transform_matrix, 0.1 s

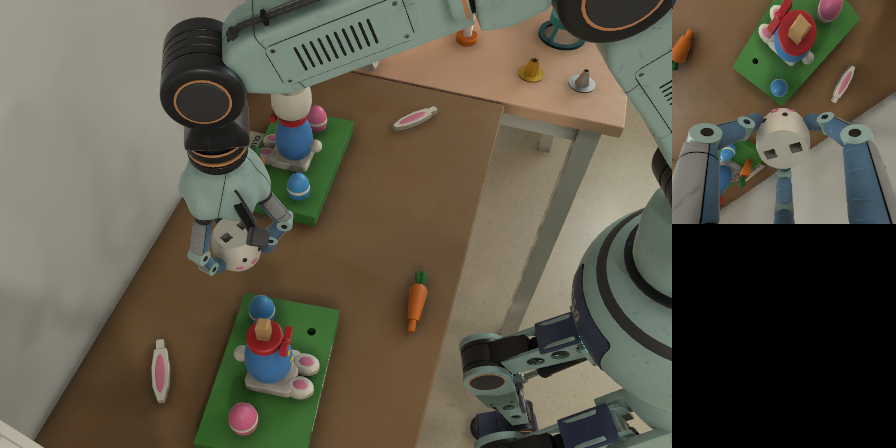R 531 29 162, 1 0 -100, 100 -8 1, 51, tips 0 -35 146, 28 17 147, -28 17 146. Base. Camera 434 507 807, -3 -61 -79, -100 5 0
matrix: 0.080 0.997 0.006 0.531 0.997 -0.080 -0.003 0.029 -0.002 0.006 -1.000 0.162; gripper: 0.051; thumb: 0.000 -0.035 0.146; index: 0.028 0.017 0.147; middle: -0.028 0.017 0.146
base: 0.000 0.000 0.000

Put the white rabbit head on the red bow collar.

matrix: -0.111 0.994 0.007 0.518 0.994 0.111 -0.001 0.071 -0.002 0.006 -1.000 0.192; gripper: 0.036; thumb: 0.000 -0.013 0.139; index: 0.000 0.001 0.133; middle: -0.001 0.001 0.133
